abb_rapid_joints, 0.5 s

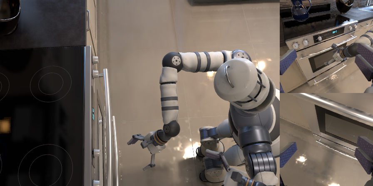R joints 129 3 71 98 57 60 87, 504 107 779, 61 26 -75, 40 -92 1, 120. L joints 18 78 -101 144 111 74 28, 304 244 1087, 83 -47 -29, -50 -87 -3, 120. Torso joints 354. Camera 527 446 2148, -4 -43 -90, -100 7 1
T_ROB_R: MoveAbsJ [129.4,2.8,70.5,97.6,56.7,60.1,86.5], vmax, fine, tool0;
T_ROB_R: g_MoveTo 119.5;
T_ROB_L: MoveAbsJ [18.5,77.7,-100.6,143.8,110.9,74.2,28.1], vmax, fine, tool0;
T_ROB_L: g_MoveTo 120.0;
Set_torso [353.8];

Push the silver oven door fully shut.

Stop;
